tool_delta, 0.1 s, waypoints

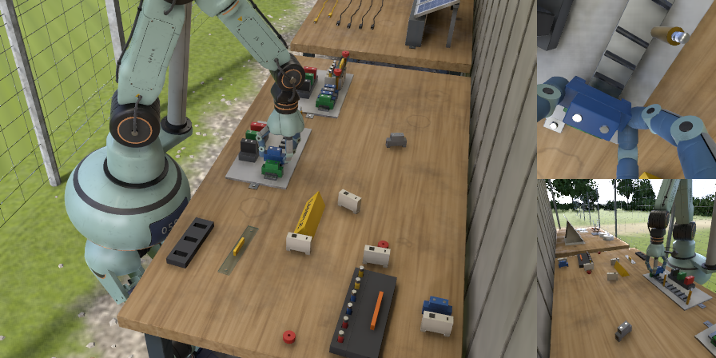R 44 879 1261, 0 100 2, 95 1 -31, 34, tips 0 -61 146, 5 5 145, -6 5 145. Base. Camera 935, 0 60 80, 100 0 0

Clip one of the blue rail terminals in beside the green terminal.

R500501506500500500498t500545490i473477472m527476471 B500499500
